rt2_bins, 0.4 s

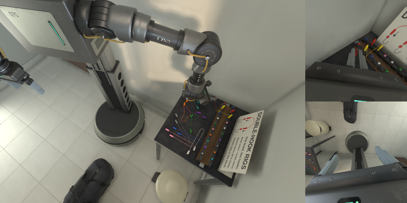R 313 -48 1188, 0 0 -100, 0 -100 0, 110. L -26 784 887, -31 79 -53, 93 37 0, 8. Base. Camera 524 557 1689, -47 -15 -87, -25 97 -3

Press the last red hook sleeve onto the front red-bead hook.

0 128 128 128 128 128 128 0 117 174 122 127 128 84 242 128 128 128
